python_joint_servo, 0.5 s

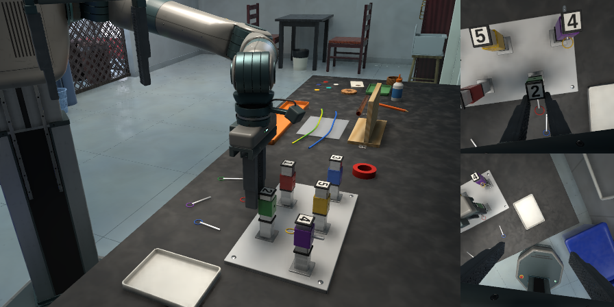R joints 101 -1 -83 75 -81 100 -103, 598 117 365, 0 0 -100, 0 -100 0, 128. L joints 62 49 -65 90 72 -93 71, 637 373 95, 0 1 -100, 57 -82 0, 28. Torso joints 782. Camera 1206 5 505, -80 44 -41, 50 87 -3
right.servo_j([1.767, -0.014, -1.446, 1.310, -1.412, 1.737, -1.791])
right.gripper.move(0.128)
left.servo_j([1.082, 0.861, -1.131, 1.577, 1.249, -1.627, 1.247])
left.gripper.move(0.028)
torso.move(0.782)

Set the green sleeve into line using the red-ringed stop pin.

right.servo_j([1.768, -0.013, -1.445, 1.314, -1.412, 1.737, -1.788])
left.servo_j([1.056, 0.878, -1.130, 1.676, 1.241, -1.631, 1.327])
